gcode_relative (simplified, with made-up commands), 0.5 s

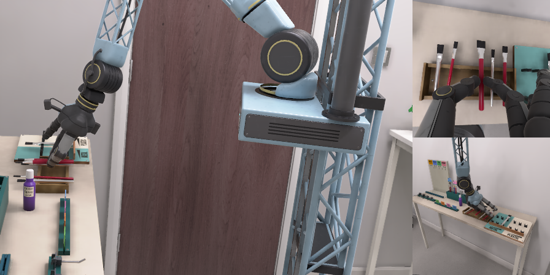R 681 28 756, 45 4 -89, 28 -95 10, 4, tips 0 -14 175, 30 119 162, 0 13 178, -30 119 162. Camera 203 1550 1310, 3 -96 -28, -99 -7 11

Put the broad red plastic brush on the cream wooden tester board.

G91 G1 X26.2 Y-84.6 Z27.3 A0.0 B0.0 C0.0 S0.0
M100 (thumb) 0.0 -14.3 9.8
M100 (index) 0.0 -12.5 8.3
M100 (middle) 0.0 19.9 15.7
M100 (ring) 0.0 -12.6 8.3
